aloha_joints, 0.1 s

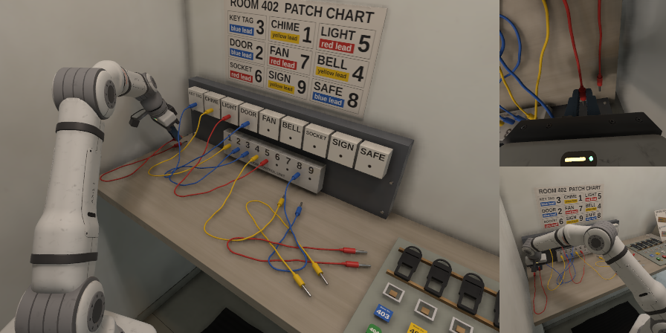R joints -17 37 75 -24 52 60, 743 139 69, 37 -22 -90, 51 86 1, 12. Torso joints 361. Camera -184 -403 608, 81 23 -53, 29 -96 2
[-0.303, 0.648, 1.314, -0.414, 0.909, 1.055, 0.11, 0.361]

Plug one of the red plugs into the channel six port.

[-0.331, 0.573, 1.301, -0.396, 1.005, 1.042, 0.00, 0.361]
